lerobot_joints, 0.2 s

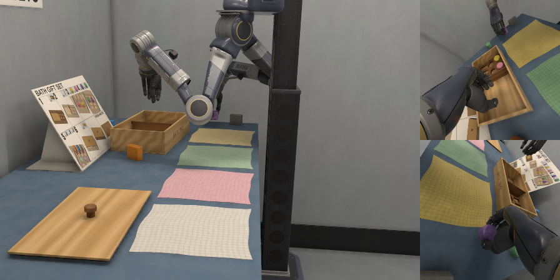R joints -10 -40 53 123 68 -96 -90, 176 -274 72, 0 0 -100, 48 88 0, 38, tips 15 20 124, 22 73 126, 4 74 125, -12 67 122, -28 90 109. L joints 41 33 -41 109 68 -115 -53, 371 141 202, 0 0 -100, 1 100 0, 30, tips 15 -24 124, 21 -69 125, 4 -69 125, -12 -70 121, -27 -72 109. Torso joints 636. Base. Camera 34 1750 475, 8 -96 -26, -100 -8 2
{"right_j1.pos": -10.2, "right_j2.pos": -40.5, "right_j3.pos": 53.1, "right_j4.pos": 122.9, "right_j5.pos": 68.3, "right_j6.pos": -95.8, "right_j7.pos": -89.9, "right_grip.pos": 40, "right_thumb_x.pos": 15.2, "right_thumb_y.pos": 20.2, "right_thumb_z.pos": 124.5, "right_index_x.pos": 21.5, "right_index_y.pos": 72.6, "right_index_z.pos": 125.7, "right_middle_x.pos": 3.7, "right_middle_y.pos": 74.1, "right_middle_z.pos": 124.9, "right_ring_x.pos": -12.3, "right_ring_y.pos": 66.9, "right_ring_z.pos": 121.5, "right_little_x.pos": -27.9, "right_little_y.pos": 90.2, "right_little_z.pos": 108.9, "left_j1.pos": 40.6, "left_j2.pos": 32.6, "left_j3.pos": -40.6, "left_j4.pos": 109.4, "left_j5.pos": 68.2, "left_j6.pos": -115.1, "left_j7.pos": -53.1, "left_grip.pos": 31, "left_thumb_x.pos": 15.1, "left_thumb_y.pos": -24.4, "left_thumb_z.pos": 124.3, "left_index_x.pos": 21.1, "left_index_y.pos": -69.4, "left_index_z.pos": 125.0, "left_middle_x.pos": 4.2, "left_middle_y.pos": -69.0, "left_middle_z.pos": 124.9, "left_ring_x.pos": -12.3, "left_ring_y.pos": -70.0, "left_ring_z.pos": 121.4, "left_little_x.pos": -27.4, "left_little_y.pos": -71.5, "left_little_z.pos": 109.4, "t1.pos": 635.9, "forward.pos": 0.0, "left.pos": 0.0, "turn_left.pos": 0.0}

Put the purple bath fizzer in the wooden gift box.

{"right_j1.pos": -17.9, "right_j2.pos": -41.9, "right_j3.pos": 60.8, "right_j4.pos": 128.5, "right_j5.pos": 73.9, "right_j6.pos": -98.1, "right_j7.pos": -80.6, "right_grip.pos": 24, "right_thumb_x.pos": 16.3, "right_thumb_y.pos": 36.5, "right_thumb_z.pos": 121.4, "right_index_x.pos": 20.9, "right_index_y.pos": 61.4, "right_index_z.pos": 123.5, "right_middle_x.pos": 4.0, "right_middle_y.pos": 68.3, "right_middle_z.pos": 123.3, "right_ring_x.pos": -13.0, "right_ring_y.pos": 66.5, "right_ring_z.pos": 121.5, "right_little_x.pos": -27.9, "right_little_y.pos": 90.4, "right_little_z.pos": 109.0, "left_j1.pos": 40.6, "left_j2.pos": 32.6, "left_j3.pos": -40.6, "left_j4.pos": 109.5, "left_j5.pos": 68.1, "left_j6.pos": -115.1, "left_j7.pos": -53.0, "left_grip.pos": 31, "left_thumb_x.pos": 15.0, "left_thumb_y.pos": -24.5, "left_thumb_z.pos": 124.3, "left_index_x.pos": 21.1, "left_index_y.pos": -69.4, "left_index_z.pos": 125.0, "left_middle_x.pos": 4.2, "left_middle_y.pos": -68.7, "left_middle_z.pos": 125.0, "left_ring_x.pos": -12.4, "left_ring_y.pos": -69.3, "left_ring_z.pos": 121.4, "left_little_x.pos": -27.5, "left_little_y.pos": -72.3, "left_little_z.pos": 109.4, "t1.pos": 635.8, "forward.pos": 0.0, "left.pos": 0.0, "turn_left.pos": 0.0}
